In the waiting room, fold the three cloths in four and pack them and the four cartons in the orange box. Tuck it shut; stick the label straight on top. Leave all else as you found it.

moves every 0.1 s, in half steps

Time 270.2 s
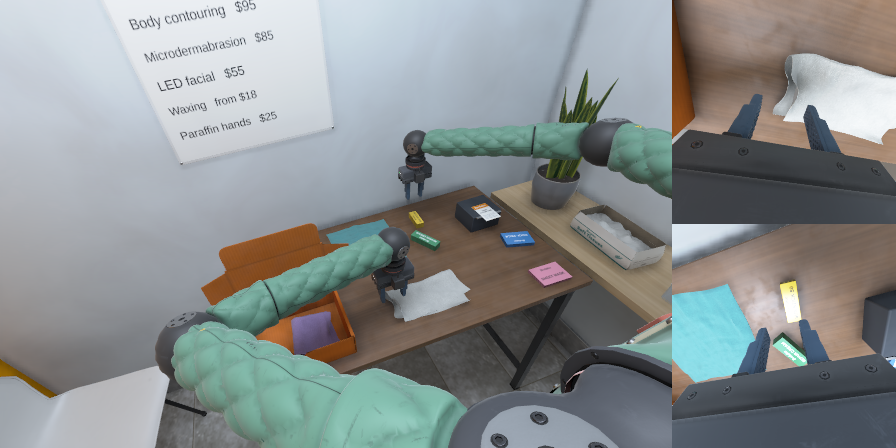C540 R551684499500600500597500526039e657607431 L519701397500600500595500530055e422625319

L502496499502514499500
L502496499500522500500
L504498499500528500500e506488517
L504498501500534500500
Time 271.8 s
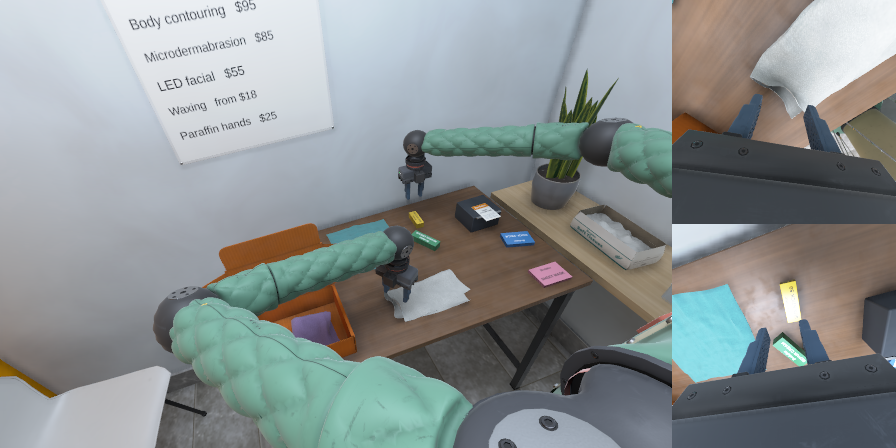C540 R551684499500600500597500526039e657607431 L521701399500600500577500436056e422616326

L504498499500540500500
L504498499500540500500e506486517
L502498499500538500500
L503496501501538502500
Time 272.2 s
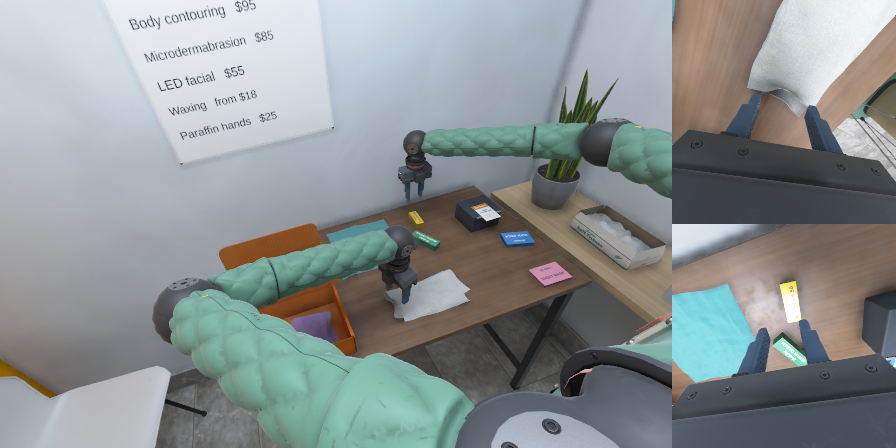C540 R552684499500600500597500526039e657607431 L522701399500600500555500417058e423612328

L502500499501538502500
L502498499500538500500
L501498497500538500500
L501498497500538500500
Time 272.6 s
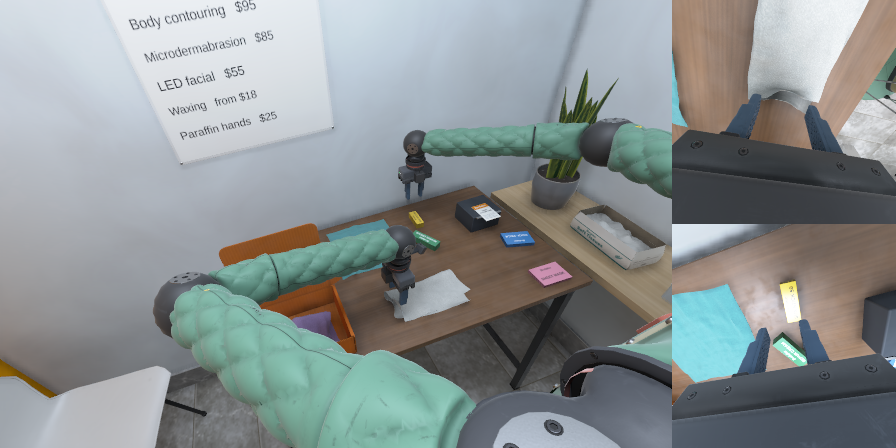C540 R552684499500600500597500526039e657607431 L522701399500600500530500405058e423610330

L499498498500538500500
L499498498500538500500e504486511
L499498498500538500500
L501500497500538500500
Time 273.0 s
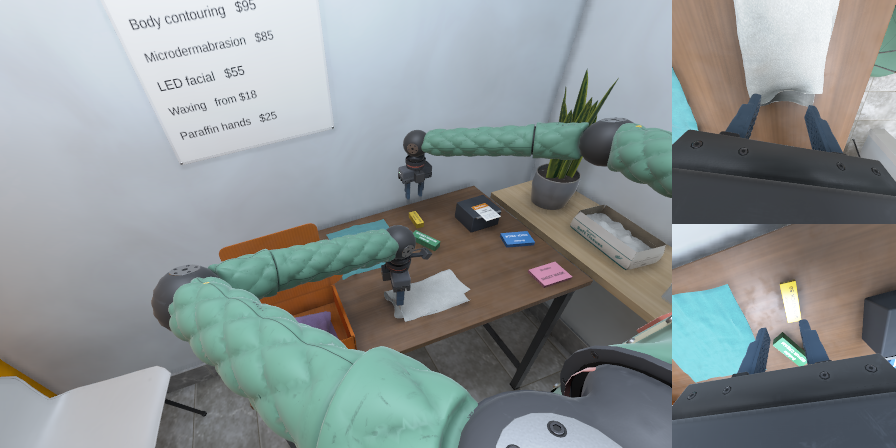C540 R552684499500600500597500526039e657606431 L522701400500600500503500400058e423607331

L501502497500538500500
L502500499500540500500
L500500500500538500500
L499502498500538500500
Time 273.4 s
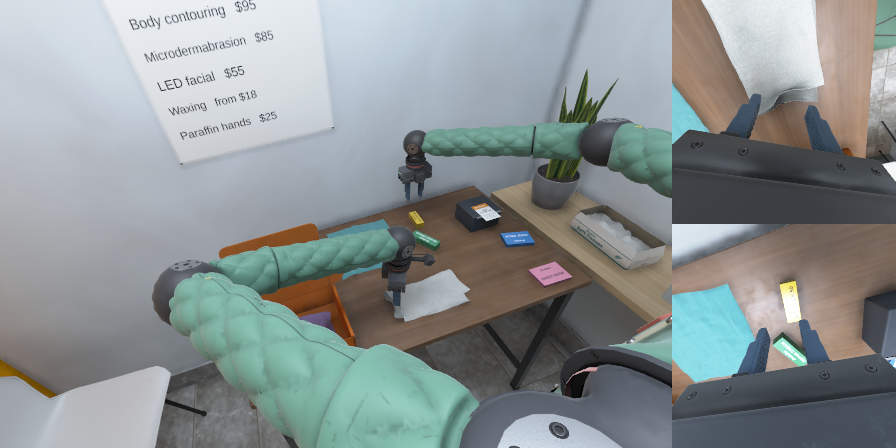C540 R552684499500600500597500526039e657607431 L522702400500600500476500403058e424605333

L501502497500538500500e506490513
L501502497502540499500
L502500499502540499503
L501504497500538500500
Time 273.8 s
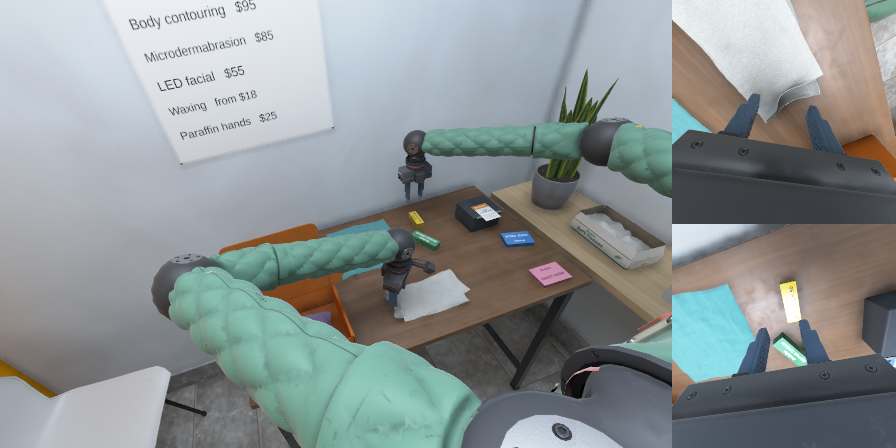C540 R552684499500600500597500526039e657606431 L523703400500600501449501414061e424603334

L500502500500538500500
L499504498500538500500
L499502498500538500500
L499504498500538500500
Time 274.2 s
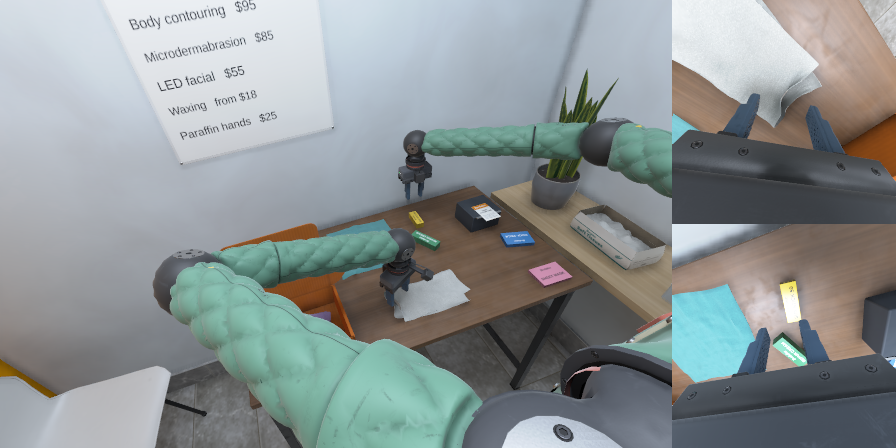C540 R552684499500600500597500526039e657606431 L523704400500600500428500431061e425602335

L499504498501538502500e510490516
L499504498501538502500
L500502500500538500500
L499504498500536500500
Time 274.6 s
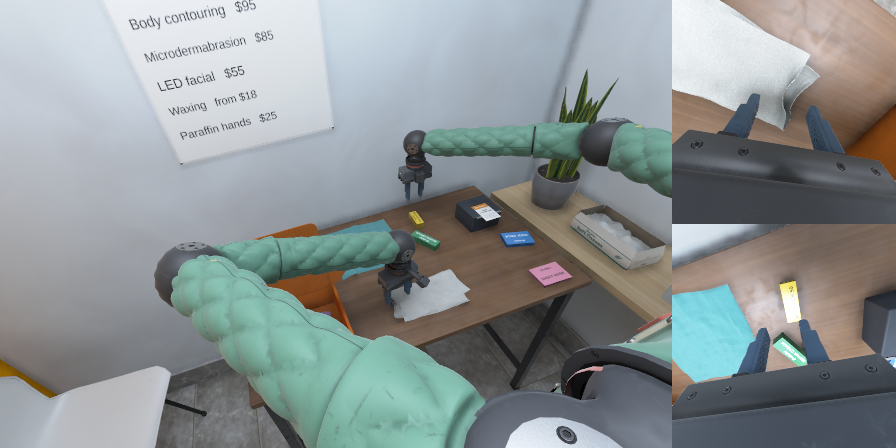C540 R552684499500600500597500526039e657606431 L523706400500600500411500454061e426599337

L499502498500532500500
L501502497500524500500
L501500497500518500500
hold
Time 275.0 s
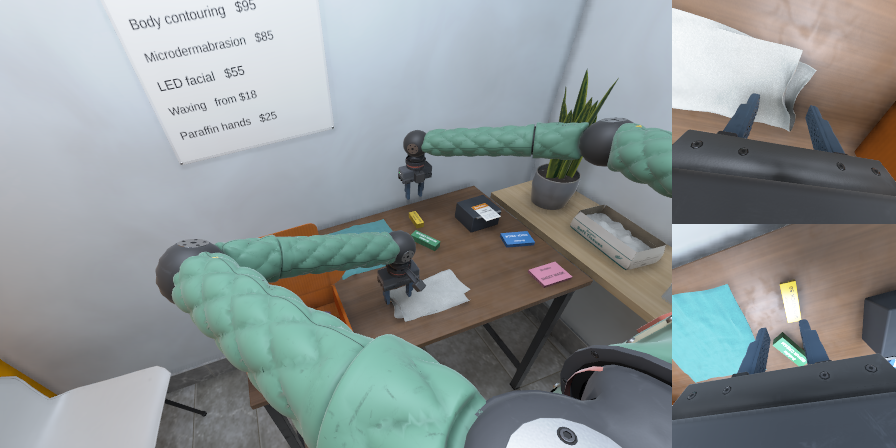C540 R552684499500600500597500526039e657606431 L523706400500600500405500469061e426598338

L499498498
hold
hold
L499504496501500497497
L501510496
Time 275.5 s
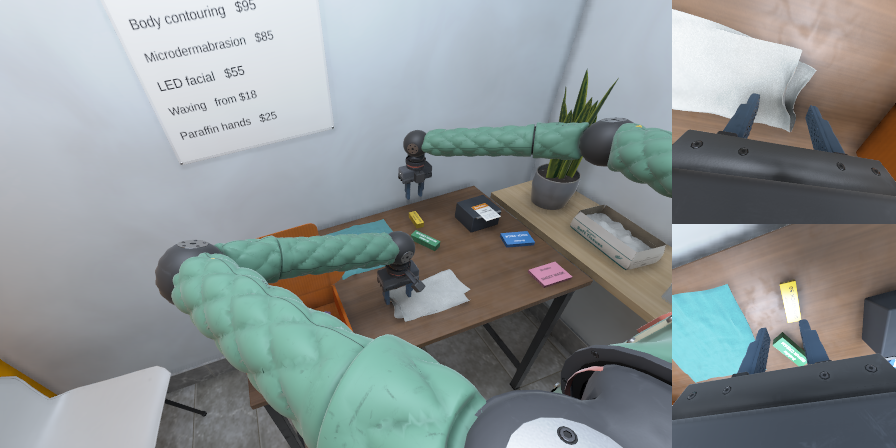C540 R552684499500600500597500526039e657606431 L523707400501600500405501469058e426598338

L501514496
L501514496500502500491
L501514496
L501512496501500497496
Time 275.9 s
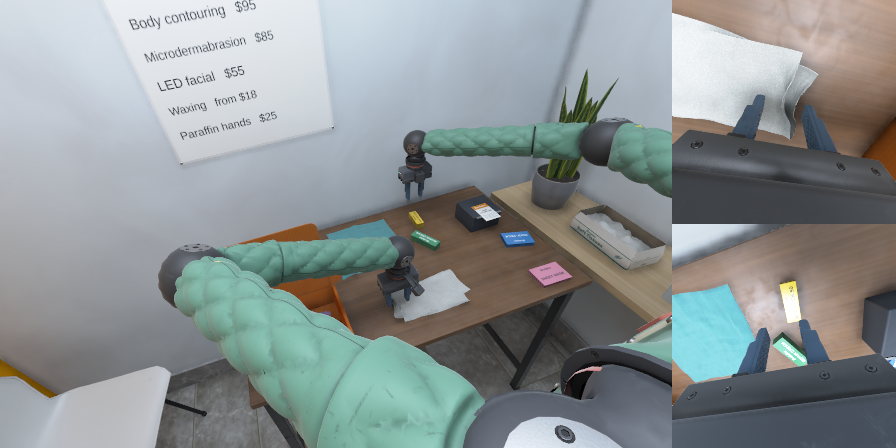C540 R552684499500600500597500526039e657606431 L523711400501600500405501470045e426601338

L501512496
L500512494
L501508496
hold
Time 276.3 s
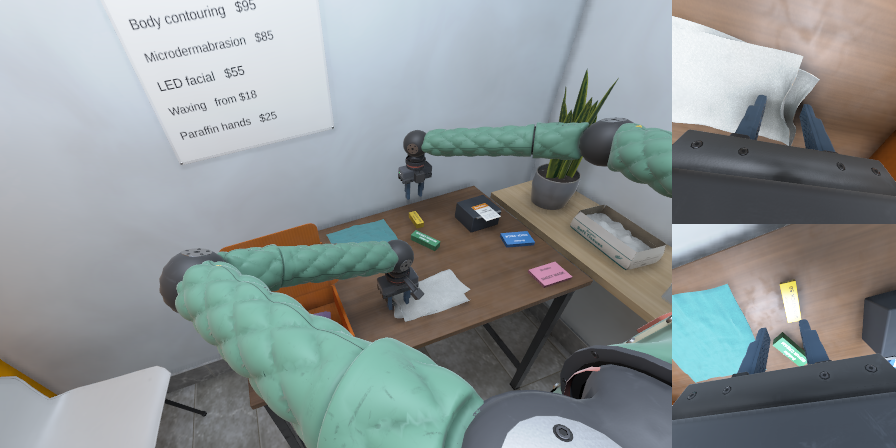C540 R552684499500600500597500526039e657606431 L523713399502600501405502469045e426603337

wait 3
L501498497
L501500497
L499502498
L499502498
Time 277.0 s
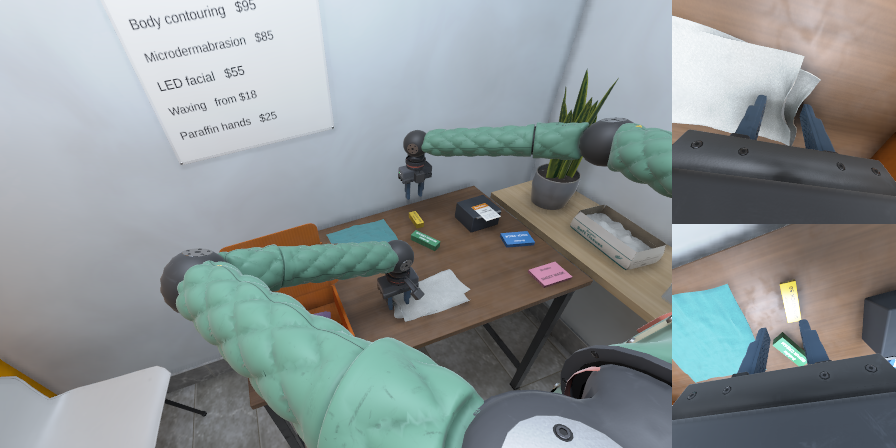C540 R552684499500600500597500526039e657606431 L523714399502600501405502469045e427603337

L499502498
L501502497
L499502498
L499502498
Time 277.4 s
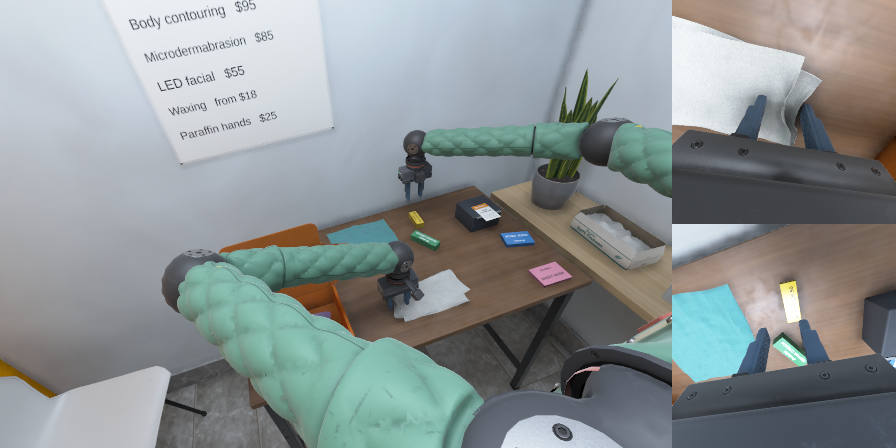C540 R552684499500600500597500526039e657606431 L523714399502600501405502469045e427603337

L499502496
hold
hold
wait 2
L501500497
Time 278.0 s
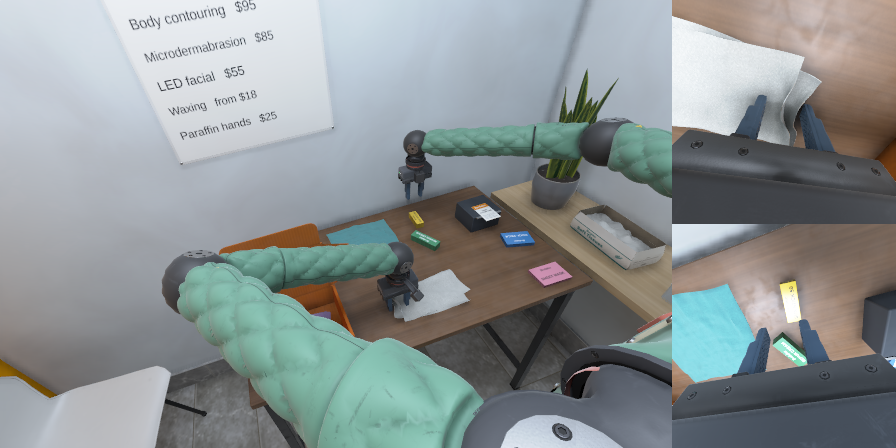C540 R552684499500600500597500526039e657606431 L523715399502600501405502469045e427604337

hold
L499502498
hold
hold
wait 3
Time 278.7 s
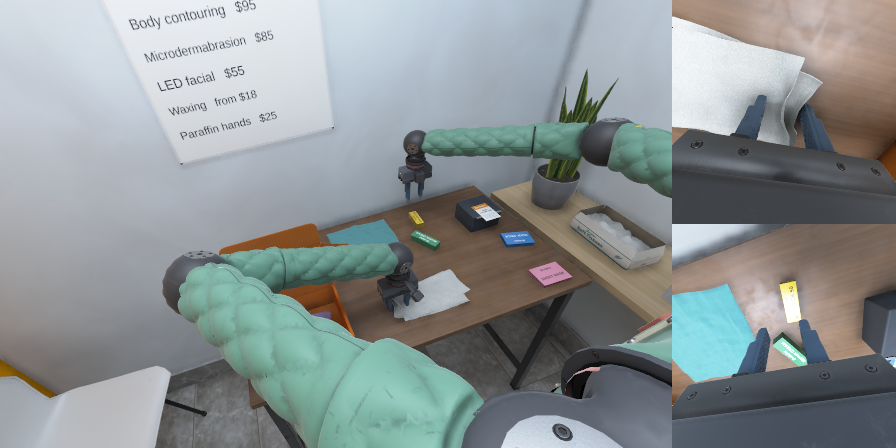C540 R552684499500600500597500526039e657606431 L523716399502600501405502469045e427604337

L495500498
L490500497
L489500498500500500500
L488500496
